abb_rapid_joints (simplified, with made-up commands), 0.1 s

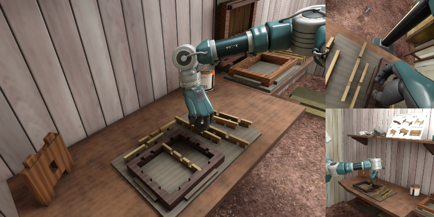R joints 110 59 -118 92 -65 91 51, 486 -309 101, 28 -11 -95, -88 37 -30, 19, tips 15 30 125, 24 64 125, 6 64 125, -10 40 66, -22 39 59. Torso joints 554. Base. Camera 203 200 544, 54 -64 -55, -80 -60 -9
MoveAbsJ [110.0,58.8,-118.3,91.9,-64.8,90.6,50.7], v10, fine, tool0;
g_MoveTo 19.4;
Set_thumb [15.4,29.7,124.6];
Set_index [24.1,64.0,125.2];
Set_middle [6.4,64.1,125.1];
Set_ring [-9.9,40.2,65.9];
Set_little [-21.5,39.2,59.4];
Set_torso [554.3];
Set_base [0.0,0.0,0.0];

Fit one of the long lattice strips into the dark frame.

MoveAbsJ [109.2,58.7,-118.3,89.1,-68.2,97.8,31.7], v150, fine, tool0;
g_MoveTo 19.2;
Set_thumb [15.5,30.4,124.6];
Set_index [24.1,63.6,125.4];
Set_middle [6.4,63.8,125.5];
Set_ring [-10.0,40.2,65.7];
Set_little [-20.7,39.3,58.9];
Set_base [0.1,-0.1,0.0];
